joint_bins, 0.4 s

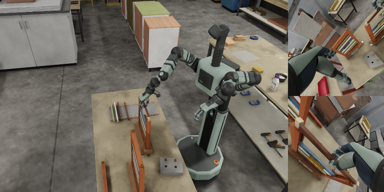R joints 131 -9 23 74 33 -28 15, 624 -86 350, -13 5 -99, 94 -32 -14, 7, tips 12 30 104, 20 50 105, 6 50 105, -8 36 47. L joints 158 39 29 67 56 -48 -77, 540 382 576, 0 0 -100, -95 33 1, 81, tips 13 10 103, 18 -89 104, 3 -89 105, -11 -90 102. Torso joints 809. Base. Camera 1321 995 1422, -43 -67 -61, -85 53 2

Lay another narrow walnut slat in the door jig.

126 128 128 133 128 140 131 0 128 128 128 128 128 128 128 128 128 128 128 128 128 128 128 128 128 128 128 255 128 128 128 128 128 128 128 128 128 128 128 128 128 128 128 128
